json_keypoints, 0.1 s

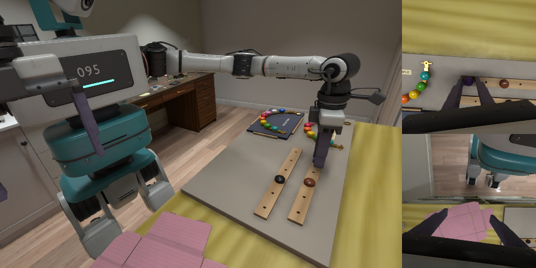R 305 -139 1053, 0 0 -100, 0 100 0, 128. L 552 420 859, 0 0 -100, 34 -94 0, 38. Base. Camera 666 -126 1221, -67 58 -47, 69 71 -10
{"right": {"points": [305.1, -139.1, 1173.3, 305.1, -213.1, 1053.3, 305.3, -65.1, 1053.3]}, "left": {"points": [552.3, 420.2, 978.7, 561.9, 392.9, 858.7, 542.0, 447.3, 858.7]}, "base": [0.0, 0.0, 0.000]}

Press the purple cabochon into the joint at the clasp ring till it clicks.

{"right": {"points": [305.0, -139.0, 1173.3, 305.0, -213.0, 1053.3, 305.2, -65.0, 1053.3]}, "left": {"points": [551.9, 420.2, 978.9, 555.2, 410.6, 859.0, 548.4, 429.4, 858.9]}}
